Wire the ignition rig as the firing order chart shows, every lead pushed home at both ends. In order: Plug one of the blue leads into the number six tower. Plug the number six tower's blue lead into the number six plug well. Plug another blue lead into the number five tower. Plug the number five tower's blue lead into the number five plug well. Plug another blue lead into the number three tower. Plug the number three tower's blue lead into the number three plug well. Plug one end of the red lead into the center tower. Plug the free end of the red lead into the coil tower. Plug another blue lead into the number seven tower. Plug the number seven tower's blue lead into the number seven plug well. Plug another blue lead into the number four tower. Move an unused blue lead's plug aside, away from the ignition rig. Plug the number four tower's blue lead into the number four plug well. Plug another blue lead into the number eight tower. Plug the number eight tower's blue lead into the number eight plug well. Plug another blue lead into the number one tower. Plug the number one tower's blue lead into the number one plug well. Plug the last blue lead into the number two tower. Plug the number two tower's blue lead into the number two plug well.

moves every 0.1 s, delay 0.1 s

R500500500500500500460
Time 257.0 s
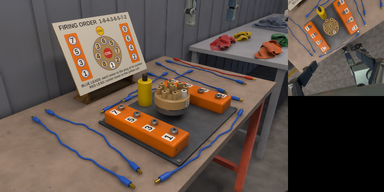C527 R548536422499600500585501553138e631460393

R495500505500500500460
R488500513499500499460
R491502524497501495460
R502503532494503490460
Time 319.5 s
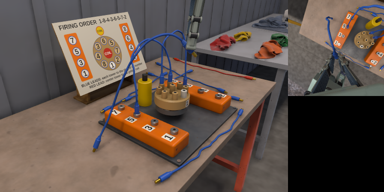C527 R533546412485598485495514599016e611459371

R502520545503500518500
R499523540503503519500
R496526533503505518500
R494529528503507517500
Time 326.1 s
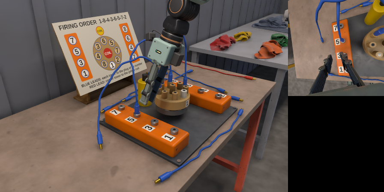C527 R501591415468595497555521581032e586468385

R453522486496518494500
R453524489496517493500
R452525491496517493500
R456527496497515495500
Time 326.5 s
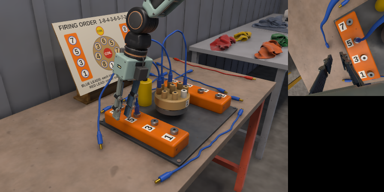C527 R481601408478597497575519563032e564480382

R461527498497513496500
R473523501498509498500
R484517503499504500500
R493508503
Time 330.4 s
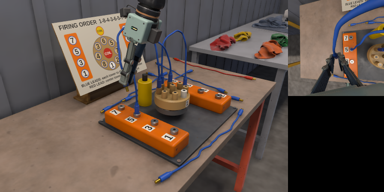C527 R492569415464593502539513591016e590465378

R536476515505487511500
R537486513505486511500
R534505508505487510500
R531524503506488509500
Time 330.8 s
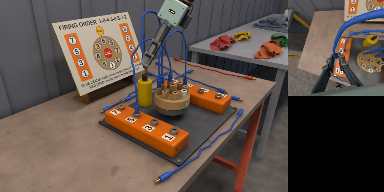C527 R507560421448586500519511598016e606460374

R522540496505492506500
R514547492505495504500
R507550492505496503500
R503549494504497503500e478509525
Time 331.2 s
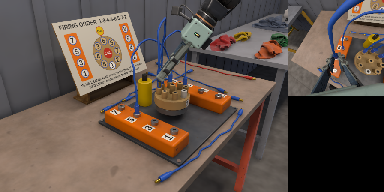C527 R516578420441581501507504600016e604461379

R497547496503498502500e473513530
R492544498503498501500
R490533501
R490520502
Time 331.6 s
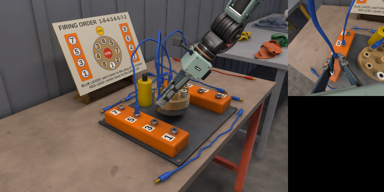C527 R515596418439579502504501600016e595466389

R493509502501500501500
hold
R499499500
hold
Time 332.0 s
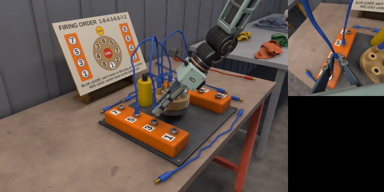C527 R512602419439579503504500600016e590470393

hold
R499501500
R499502500501501500500
R500504500
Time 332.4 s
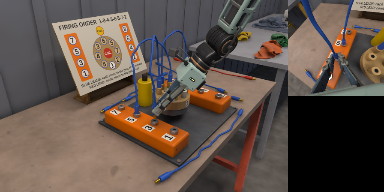C527 R512602419439579503504500600016e589470393

R500506500501501500500
R500507500
R500507500
hold
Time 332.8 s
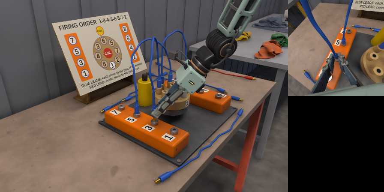C527 R512604419438579505505498600016e587471393

hold
R500501500
hold
R500502500
R500505500
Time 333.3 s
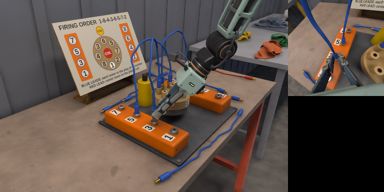C527 R512605419438579505505498600016e586471393

R500510500
R500513500500500498500
R500514500
R500517500500500497500
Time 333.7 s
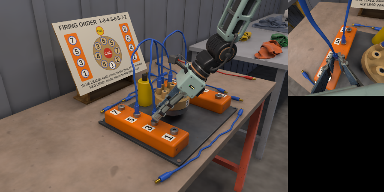C527 R512607419438579505505498600016e583472394

R500518500
R500516500
R500515500
R500511500
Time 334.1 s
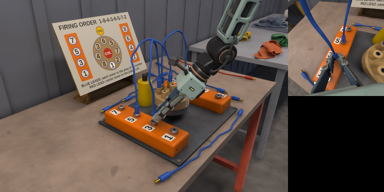C527 R512608419438578505505498600016e582473394

R500506500499500497500e496501496
R500501500499500499500
R500496500
hold
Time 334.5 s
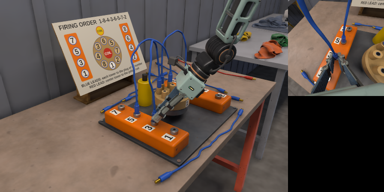C527 R512608419438579504505498600016e583473393

hold
R500495500501500501500
hold
R500496501500500501510
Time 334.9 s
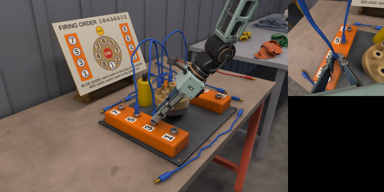C527 R512608418439579505505498600016e583472392

hold
hold
R502501499
R502500499
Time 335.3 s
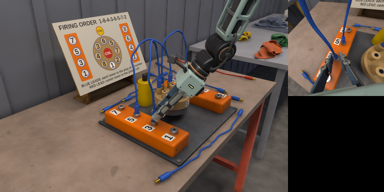C527 R512607419438579505505498600026e583472392

R509494499
R518487499499500499500
R527485499498499495500
R532486501497499492506
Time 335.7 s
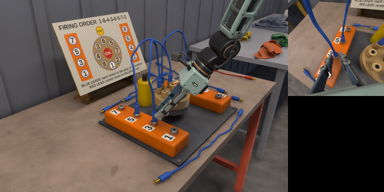C527 R517603419439580504505499600026e591468390

R532493504496499489500
R530501506495500486500
R531506511495501484500
R536506515498504483500
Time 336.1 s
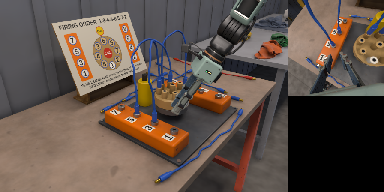C527 R530601421454589499504504600032e596465386

R539503517500507483500
R535499517502508485500
R528497515502507487500
R518496509501505490500
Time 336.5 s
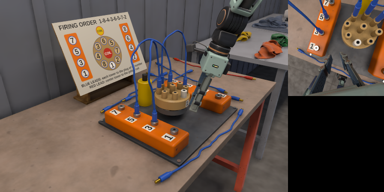C527 R546601428475597502515501599032e595464381

R510496505500503493500
R504498502
hold
hold
